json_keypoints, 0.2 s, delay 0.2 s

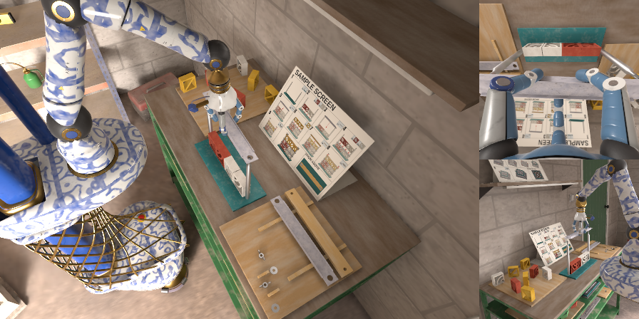R 473 -138 278, 7 -1 -100, 50 86 2, 56, tips 0 -37 146, 31 20 146, -29 16 148. Base. Camera 197 -733 992, 28 51 -81, 88 -48 0
{"arm": {"points": [464.8, -136.2, 398.2, 453.6, -170.5, 277.7, 491.7, -105.2, 279.3], "thumb": [0.0, -36.9, 146.4], "index": [31.3, 20.4, 145.8], "middle": [-29.2, 15.6, 148.3]}, "base": [0.0, 0.0, 0.000]}

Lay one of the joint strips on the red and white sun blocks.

{"arm": {"points": [464.9, -131.1, 395.6, 457.6, -158.7, 275.2, 488.2, -106.1, 276.6], "thumb": [0.0, -30.4, 144.9], "index": [21.8, 21.5, 143.8], "middle": [-11.5, 4.7, 141.7]}, "base": [-0.1, -0.1, 0.000]}
